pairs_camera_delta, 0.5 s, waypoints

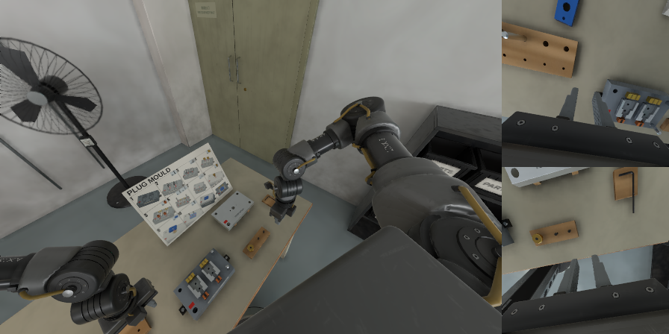R 118 210 681, 0 72 69, 62 -54 57, 25. L -310 425 498, 1 72 69, 63 -54 56, 28. Base. Camera 770, 0 -72 -69

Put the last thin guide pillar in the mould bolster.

R: position x=+0 y=+0 z=+0 rotation rx=+0.1 ry=+0.0 rz=+0.0 | L: position x=-129 y=+50 z=-56 rotation rx=-0.2 ry=-0.2 rz=+0.1 | base forward=+0 left=+0 turn_left=+0.0
